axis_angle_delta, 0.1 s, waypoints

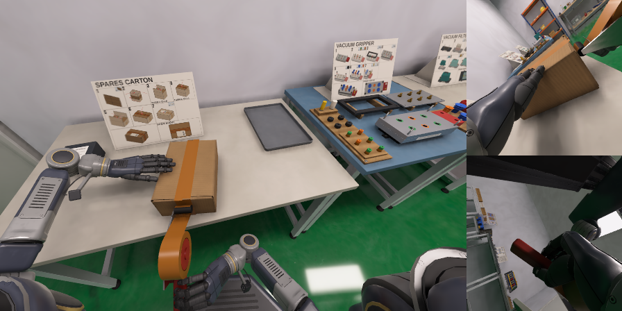R 142 133 742, -17 98 -12, -65 -2 76, 15, tips 21 31 124, 20 62 126, 4 61 125, -12 59 120, -28 56 109. L 466 272 817, 11 -38 -92, -17 90 -39, 30, tips 56 -104 74, 27 -144 97, 4 -154 102, -18 -145 98, -40 -123 85. Base. Head -3 47. Camera 109 -4 1320, 68 -4 -73, -5 -100 0

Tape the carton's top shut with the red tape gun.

right position: -0.5 0.1 1.1; rotation: 0.30 0.79 -0.53 0.8; gripper: 0.0; thumb: 0.0 3.0 -1.2; index: 0.0 -1.7 -0.6; middle: 0.0 -0.6 -0.2; ring: 0.0 -0.1 -0.1; little: 0.0 -0.1 0.0
left position: 0.0 0.2 -0.8; rotation: 0.94 0.33 -0.12 2.2; gripper: 1.5; thumb: 0.0 0.0 0.0; index: 0.0 0.7 0.7; middle: 0.2 1.1 1.1; ring: 0.0 0.2 0.2
base: 0.0 0.1 -0.1
head: -0.8 -0.4
